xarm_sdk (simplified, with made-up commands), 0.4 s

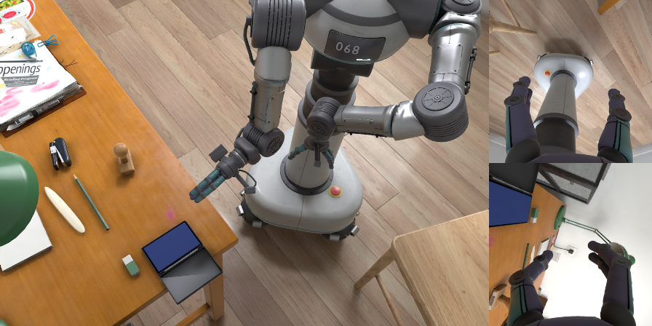R 450 -251 855, 78 -60 -18, 38 23 89, 40, tips 0 -26 96, 8 25 97, -8 26 97. L 224 -31 687, 0 0 -100, 0 -100 0, 83, tips 0 50 96, 8 -49 97, -8 -49 97. Camera 797 -121 1577, -51 -6 -86, -18 98 3
right.set_servo_cartesian([450.2, -251.2, 855.5, 101.1, 24.4, 56.9])
right.set_gripper_position(407)
right.move_thumb(0.0, -25.9, 95.9)
right.move_index(7.6, 24.9, 97.1)
right.move_middle(-7.6, 25.6, 96.8)
left.set_servo_cartesian([223.7, -31.2, 687.0, -179.9, 0.0, 0.0])
left.set_gripper_position(850)
left.move_thumb(0.0, 50.0, 96.0)
left.move_index(7.6, -49.3, 96.7)
left.move_middle(-7.6, -49.3, 96.7)

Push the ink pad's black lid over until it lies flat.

right.set_servo_cartesian([479.4, -209.6, 861.6, 95.7, 10.7, 46.2])
right.set_gripper_position(408)
right.move_thumb(0.0, -26.5, 95.8)
right.move_index(7.6, 24.8, 97.1)
right.move_middle(-7.6, 25.9, 96.8)
left.set_servo_cartesian([223.5, -31.1, 687.3, -180.0, 0.0, 0.1])
